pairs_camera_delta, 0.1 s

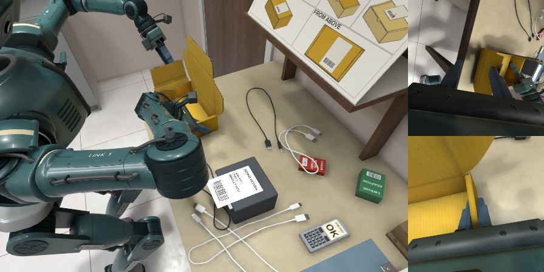R 1 -24 812, 67 24 71, 42 66 -62, 9. L -122 -260 942, 51 80 31, 30 17 -94, 53. Base. Camera 624, -8 -65 -75

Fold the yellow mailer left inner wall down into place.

R: position x=+1 y=+1 z=+1 rotation rx=-0.2 ry=-0.1 rz=+0.2 grip=-9 | L: position x=+15 y=+17 z=-27 grip=+1
